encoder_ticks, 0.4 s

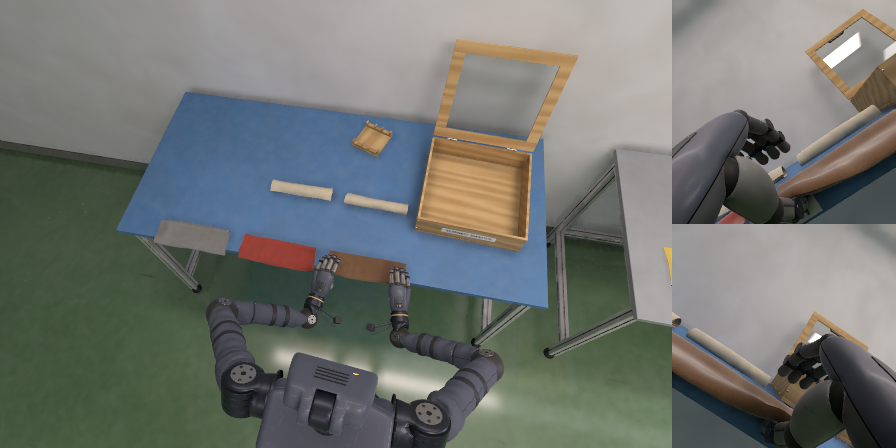R joints 51 37 -107 96 -61 -73 126, 572 -109 877, 85 16 -50, 49 9 86, 50, tips 15 15 124, 21 79 125, 4 79 125, -12 79 122, -28 82 109. L joints 52 37 -107 96 -60 -73 126, 575 106 879, 85 -16 -50, -49 10 -87, 50, tips 15 -14 125, 21 -79 125, 4 -80 125, -12 -80 121, -27 -82 109. Torso joints 736. Base. Camera 4 -65 2341, 45 12 -88, 20 -98 -4
2633,2471,833,3141,1359,1215,3485,50,15,15,124,21,79,125,4,79,125,-12,79,122,-28,82,109,2636,2467,836,3138,1360,1218,3484,50,15,-14,125,21,-79,125,4,-80,125,-12,-80,121,-27,-82,109,736,0,0,2048

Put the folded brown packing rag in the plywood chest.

2629,2471,833,3144,1356,1211,3483,37,15,22,124,21,72,125,4,72,125,-12,71,122,-28,75,109,2630,2469,835,3143,1355,1213,3483,38,15,-22,125,21,-72,126,4,-73,125,-12,-73,121,-27,-74,109,736,0,0,2048
